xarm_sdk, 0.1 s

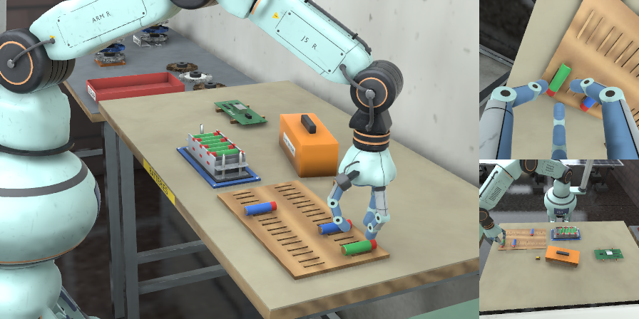R 442 -452 61, 0 1 -100, 1 100 1, 37, tips 0 -26 147, 23 13 147, -23 13 147. Base. Camera -205 -1324 629, 39 83 -39, 91 -42 2
arm.set_servo_cartesian([441.5, -452.1, 60.6, 179.6, -0.2, 179.6])
arm.set_gripper_position(219)
arm.move_thumb(0.0, -26.3, 146.7)
arm.move_index(22.8, 12.9, 146.8)
arm.move_middle(-22.7, 13.3, 146.7)
base.move(0.0, 0.0, 0.0)

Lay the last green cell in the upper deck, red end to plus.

arm.set_servo_cartesian([441.2, -451.0, 57.8, 179.8, 0.0, 179.6])
arm.set_gripper_position(216)
arm.move_thumb(0.0, -26.2, 146.6)
arm.move_index(22.8, 13.2, 147.2)
arm.move_middle(-22.5, 13.3, 146.7)
